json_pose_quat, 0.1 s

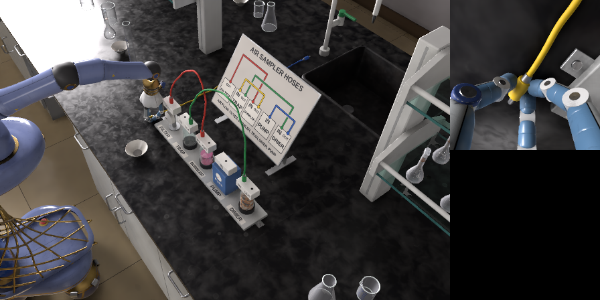R 644 -90 836, -10 8 -99, -1 -100 -8, 10, tips 0 -18 149, 7 8 146, -7 8 147. Base. Camera 124 -1348 2152, 38 53 -76, 81 -58 0
{"arm": {"position": [0.644, -0.090, 0.836], "rotation": [0.040, -0.998, 0.002, 0.049], "gripper": 0.010, "thumb": [0.000, -0.018, 0.149], "index": [0.007, 0.008, 0.146], "middle": [-0.007, 0.008, 0.147]}, "base": [0.000, 0.000, 0.000]}

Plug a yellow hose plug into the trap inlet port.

{"arm": {"position": [0.644, -0.091, 0.832], "rotation": [0.039, -0.998, 0.002, 0.050], "gripper": 0.014, "thumb": [0.000, -0.029, 0.145], "index": [0.007, -0.006, 0.145], "middle": [-0.007, -0.006, 0.145]}, "base": [0.000, 0.000, -0.001]}
